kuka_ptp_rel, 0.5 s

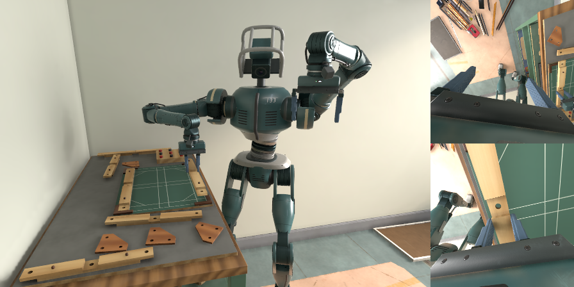R joints 78 67 -82 133 -97 90 36, 333 -242 85, 3 1 -100, 50 -87 1, 35. L joints 137 29 -124 68 -51 99 -151, 510 233 367, 0 0 -100, 0 -100 0, 110. Torso joints 380. Base. Camera 1384 196 529, -92 -29 -28, -30 95 -1

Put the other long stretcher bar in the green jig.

R: PTP_REL {A1 -0.01, A2 0.07, A3 0.02, A4 0.15, A5 -0.01, A6 -0.02, A7 0.08}
R: GRIP(0.3)
L: PTP_REL {A1 0.10, A2 0.03, A3 0.01, A4 0.15, A5 0.01, A6 -0.01, A7 0.10}
SET_base({forward -45.0, left -25.4, turn_left -0.01})
